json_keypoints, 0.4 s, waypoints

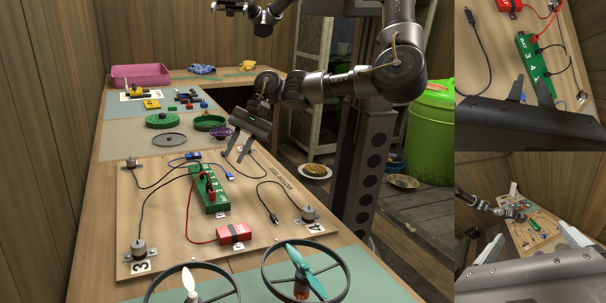R 425 -163 440, 25 94 -25, 97 -24 7, 110. L 489 381 91, 52 35 -78, 83 -43 36, 27. Base. Camera 611 1132 449, -13 -90 -41, -99 14 0
{"right": {"points": [395.1, -275.9, 470.2, 361.6, -148.0, 436.1, 487.6, -178.7, 444.8]}, "left": {"points": [426.3, 339.3, 184.6, 508.4, 371.0, 99.7, 469.7, 391.2, 82.7]}, "base": [0.0, 0.0, 0.000]}

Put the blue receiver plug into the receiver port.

{"right": {"points": [394.6, -276.3, 470.2, 361.0, -148.5, 436.2, 487.1, -179.1, 445.0]}, "left": {"points": [474.2, 283.0, 187.1, 517.0, 332.1, 83.6, 470.8, 335.5, 76.7]}, "base": [0.1, 0.0, 0.000]}
